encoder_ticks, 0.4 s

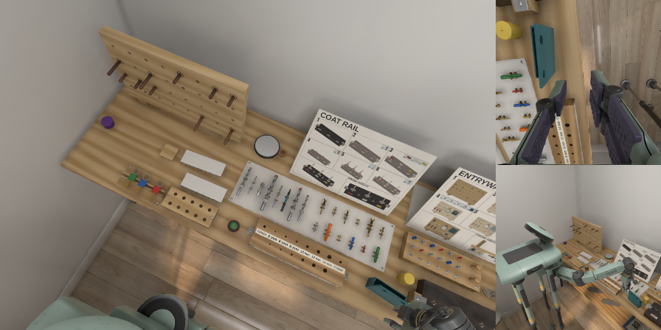R joints 93 108 -77 54 -83 108 60, 504 -575 198, 4 -3 -100, -99 10 -5, 30. Torso joints 557. Base. Camera 358 -109 1100, 39 12 -92, 43 -90 7
3106,3271,1175,2660,1104,3274,2733,30,557,0,0,2048

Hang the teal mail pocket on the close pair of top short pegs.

3045,3277,1139,2520,1081,3299,2673,30,557,0,0,2048
